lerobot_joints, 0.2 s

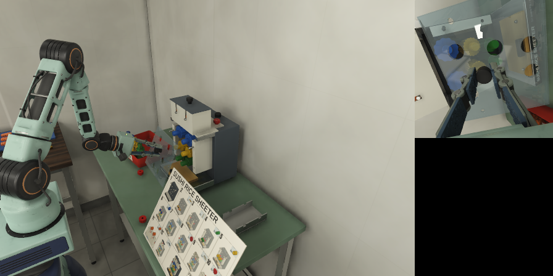R joints -40 38 11 133 -122 64 75, 503 242 215, 90 -7 -43, -43 -1 -90, 26. Torso joints 433. Base. Camera 137 -758 841, 47 74 -48, 84 -54 0
{"j1.pos": -40.0, "j2.pos": 37.8, "j3.pos": 10.6, "j4.pos": 132.5, "j5.pos": -122.1, "j6.pos": 64.3, "j7.pos": 74.5, "grip.pos": 19, "t1.pos": 432.6, "forward.pos": 0.0, "left.pos": 0.0, "turn_left.pos": 0.0}

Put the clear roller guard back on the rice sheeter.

{"j1.pos": -41.6, "j2.pos": 44.2, "j3.pos": 7.9, "j4.pos": 131.9, "j5.pos": -128.2, "j6.pos": 75.4, "j7.pos": 81.8, "grip.pos": 0, "t1.pos": 432.7, "forward.pos": 0.0, "left.pos": 0.0, "turn_left.pos": 0.0}
